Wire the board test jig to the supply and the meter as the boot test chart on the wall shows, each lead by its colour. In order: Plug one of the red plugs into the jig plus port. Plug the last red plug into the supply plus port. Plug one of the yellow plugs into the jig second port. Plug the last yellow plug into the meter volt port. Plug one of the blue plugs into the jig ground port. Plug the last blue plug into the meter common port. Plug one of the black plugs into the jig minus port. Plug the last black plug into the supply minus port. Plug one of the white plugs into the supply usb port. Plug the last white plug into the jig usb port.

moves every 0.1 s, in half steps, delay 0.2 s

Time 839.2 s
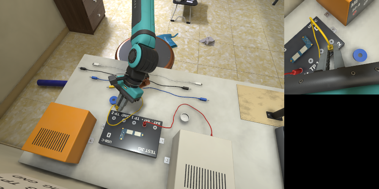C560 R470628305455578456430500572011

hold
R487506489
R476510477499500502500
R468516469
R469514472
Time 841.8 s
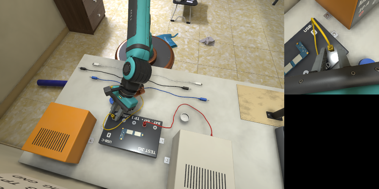C560 R464637299454577456430500572026

R521432526501506498500
R523404535504518495500
R519402538507534490500
R509422540511550486500
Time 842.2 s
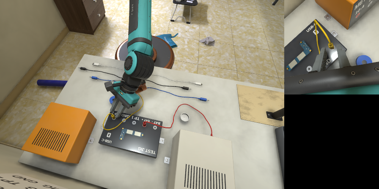C560 R467630301454577457431500573026

R502448537512560479500
R499462535513566477500
R499464535510568476500
R500462536508570475500
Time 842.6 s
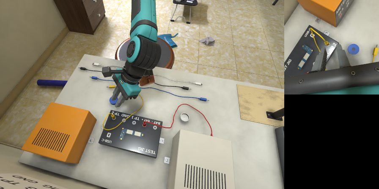C560 R468617308452585478458501591026

R501464534506570474500
R501464534504570473500
R502464532500570473500
R503464530497568474500
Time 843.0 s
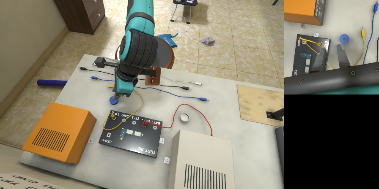C560 R469612313459591496492501600026

R504466529494568475500
R502468528493568474500
R503472526490568475500
R504474524487568476500
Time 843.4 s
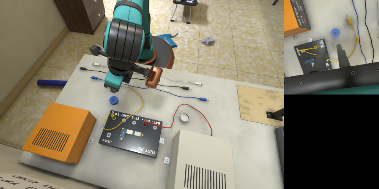C560 R469606318475596508532501595026

R504478524485568480500
R505482522483568481500
R503486521482568482500
R501490521478568485500
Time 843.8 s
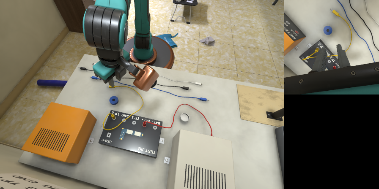C560 R470602322493600507570500571026

R499494520477568487500
R499498520475566488500
R499500520474566490500
R498504519474566494500
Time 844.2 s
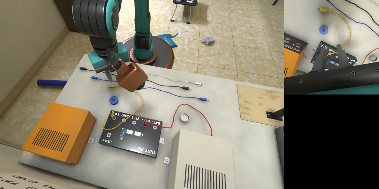C560 R470602325502600495593500538026

R496508518474568499500
R496512518473568500500
R493518519472568502500
R493520519473568505500
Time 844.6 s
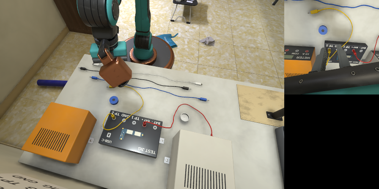C560 R470603328500598482600500504026

R490524520474566507500
R491528522475566510500
R490532524476566513500
R490534524477568516500
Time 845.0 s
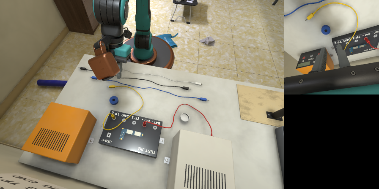C560 R468607330488594469594500465026

R489536523479568516500
R488536525480568519500
R487536527483568521500
R488536530484568523500
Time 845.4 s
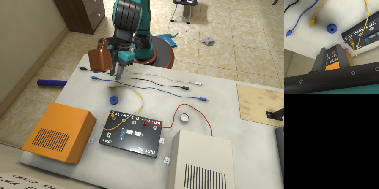C560 R466613334467588466573500431026

R490536531488568525500
R489536532490568526500
R484544532492568525500
R480558532495564524500
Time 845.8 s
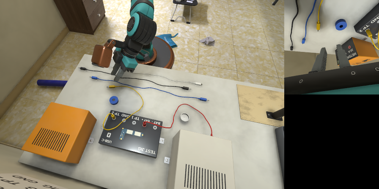C560 R464619339445580475541500409026

R475572528498552519500
R473580518500532513500
R475566510501516507500
R484540506
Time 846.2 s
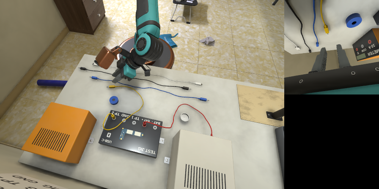C560 R461630343430571494507499400026

hold
hold
hold
hold
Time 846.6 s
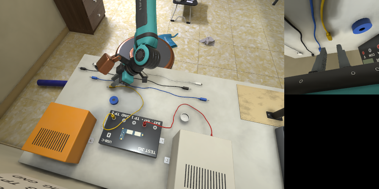C560 R458637344428570498503500400026

R490514502
R483528503
R479540503
R481540502500498500500
R488536503
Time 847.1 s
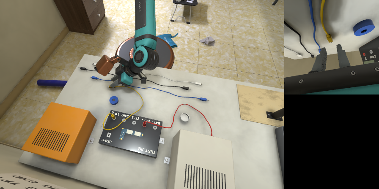C560 R457640344428570498503500400026

R492528503
R496516503
hold
hold
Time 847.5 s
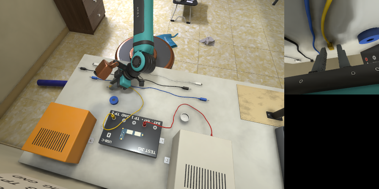C560 R455646344428570497504500400026

hold
R501498503501500498474
hold
hold
hold
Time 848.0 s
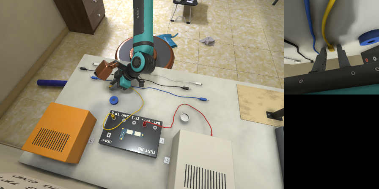C560 R455646344428570497504500400025

R500494500
R500476500
R497452501499498502500
R491420500499492502500
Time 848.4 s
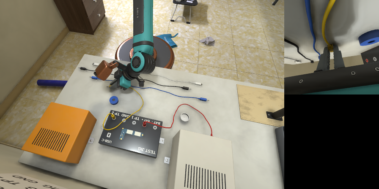C560 R455646344429570498504500400011

R480402499500484500500
R467402495500472500500
R456414494500462500500
R450424493499456502500
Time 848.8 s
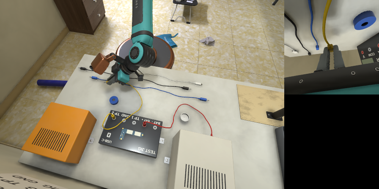C560 R453634344429570494509501400011

R450428493497454501500
R448430493497452501500
R448432493498452499500
R449440491498452499500
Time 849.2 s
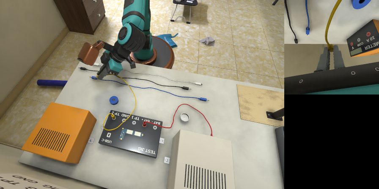C560 R445621342432570477533501406011

R450450489498452499500
R452462485499454502500
R451474481499454502500
R451488476497454501500
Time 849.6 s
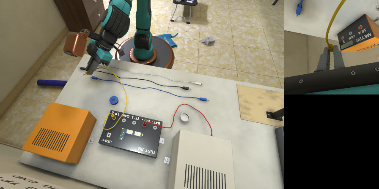C560 R436612340442570459558501419011

R450504474498452499500
R450520469498452499500
R449532467498454499500
R450540465497456501500
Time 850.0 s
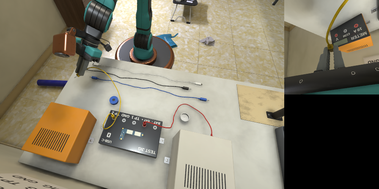C560 R428611336455570445578501437011

R451546463499456502500
R452550457499458502500
R454554449500460500500
R461548443498470499500
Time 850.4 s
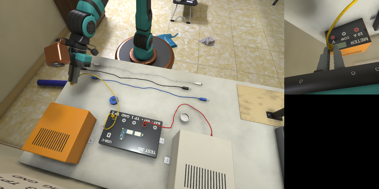C560 R420618330471570435591500460011

R470538443498480499500
R482522458
R493510477
hold
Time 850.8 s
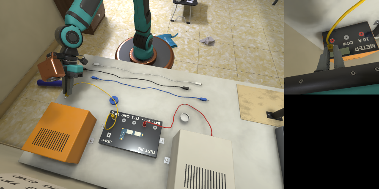C560 R413627319483570431597500476011

hold
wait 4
R504498502
hold
hold
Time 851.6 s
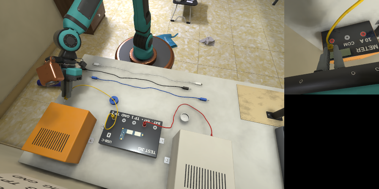C560 R412627318483570430597500476011

hold
R499516497
R499534493
R498548490
R499546488501498503500
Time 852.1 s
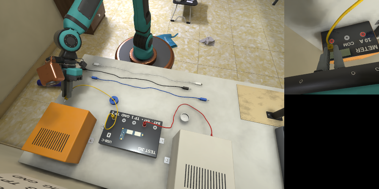C560 R413627318483570430597500476011

R499534488
R497520488
R498506486500500500500
R498498486
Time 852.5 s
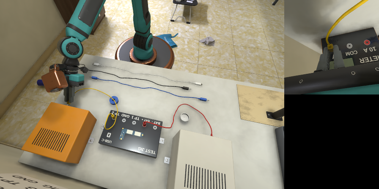C560 R412635316483570431597501477011

R497496483
R497498479
R494498475
R493496472
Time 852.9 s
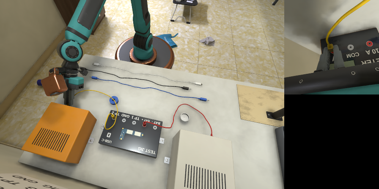C560 R411637314483570431597501477011

hold
hold
R501496498
R503496504
